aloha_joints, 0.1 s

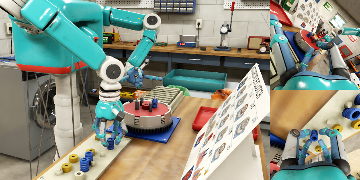R joints 83 79 -115 105 -88 50 44, 397 -425 887, -1 0 -100, -100 8 1, 32, tips 0 -23 123, 23 0 123, 0 23 123, -23 0 123. L joints 84 25 -127 113 -55 -72 -39, 388 -44 979, 52 -85 1, 0 2 100, 12, tips 0 13 123, 96 0 109, 0 -13 123, -93 0 111. Torso joints 508. Base. Camera 657 -1074 1242, -26 92 -28, 96 28 2
[1.463, 0.436, -2.218, 1.973, -0.964, -1.255, -0.686, 0.10, 0.000, 0.013, 0.123, 0.096, 0.000, 0.109, 0.000, -0.013, 0.123, -0.093, 0.000, 0.111, 1.448, 1.386, -2.000, 1.841, -1.531, 0.866, 0.759, 0.25, 0.000, -0.023, 0.123, 0.023, 0.000, 0.123, 0.000, 0.023, 0.123, -0.023, 0.000, 0.123, 0.508, 0.000, 0.000, 0.000]

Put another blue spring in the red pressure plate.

[1.463, 0.436, -2.218, 1.973, -0.964, -1.255, -0.686, 0.10, 0.000, 0.012, 0.123, 0.096, 0.000, 0.109, 0.000, -0.013, 0.123, -0.096, 0.000, 0.108, 1.443, 1.383, -2.001, 1.838, -1.535, 0.860, 0.762, 0.26, 0.000, -0.023, 0.123, 0.023, 0.000, 0.123, 0.000, 0.023, 0.123, -0.023, 0.000, 0.124, 0.508, 0.000, 0.000, 0.000]
